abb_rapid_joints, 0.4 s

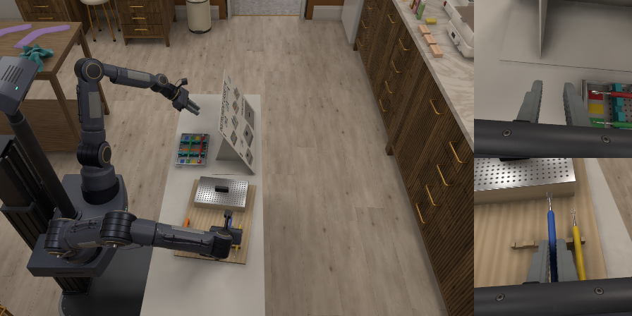R joints 3 50 -2 60 30 69 81, 632 -117 68, 9 71 -69, 99 -12 0, 8. L joints 78 12 37 100 27 28 107, 461 516 107, 71 -1 -71, -1 -100 0, 25. Torso joints 430. Base. Camera 688 -910 1306, -2 68 -73, 100 1 -1
T_ROB_R: MoveAbsJ [3.4,50.4,-1.9,60.5,29.7,68.7,80.5], vmax, fine, tool0;
T_ROB_R: g_MoveTo 8.3;
T_ROB_L: MoveAbsJ [78.3,11.7,36.9,100.4,26.9,28.3,106.9], vmax, fine, tool0;
T_ROB_L: g_MoveTo 25.1;
Set_torso [429.8];
Set_base [0.0,0.0,0.0];

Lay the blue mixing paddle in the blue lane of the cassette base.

T_ROB_R: MoveAbsJ [-6.5,43.7,-0.9,72.4,29.9,60.2,86.6], vmax, fine, tool0;
T_ROB_R: g_MoveTo 0.3;
T_ROB_L: MoveAbsJ [78.2,11.7,36.9,100.4,26.9,28.3,107.0], vmax, fine, tool0;
Set_base [0.0,-0.2,0.0];
